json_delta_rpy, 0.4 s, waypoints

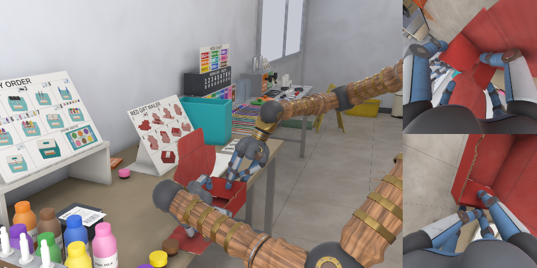R 670 -90 824, 34 23 -91, 90 -38 23, 0, tips 0 27 161, 33 5 190, -1 35 190, -32 4 190. L 706 118 814, 5 -84 -54, 0 54 -84, 98, tips 0 45 178, 79 1 182, 0 -73 179, -79 0 179. Base. Camera 265 1082 1377, 40 -87 -29, -91 -42 0

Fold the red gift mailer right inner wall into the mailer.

{"right": {"position": {"x": 0.0, "y": -1.3, "z": -2.4}, "rotation": {"roll": -0.2, "pitch": 0.2, "yaw": -0.1}, "thumb": {"thumb_x": 0.0, "thumb_y": 1.1, "thumb_z": -1.2}, "index": {"index_x": -5.7, "index_y": -2.9, "index_z": -1.1}, "middle": {"middle_x": 0.1, "middle_y": -2.2, "middle_z": -1.1}, "ring": {"ring_x": -0.6, "ring_y": 0.1, "ring_z": -0.1}}, "left": {"position": {"x": 0.9, "y": 0.6, "z": -3.2}, "rotation": {"roll": -1.0, "pitch": 0.2, "yaw": 0.2}, "thumb": {"thumb_x": 0.0, "thumb_y": -0.5, "thumb_z": 1.0}, "index": {"index_x": -4.5, "index_y": -0.2, "index_z": 0.1}, "middle": {"middle_x": 0.0, "middle_y": 0.4, "middle_z": -0.5}, "ring": {"ring_x": 5.0, "ring_y": 0.0, "ring_z": 0.5}}}
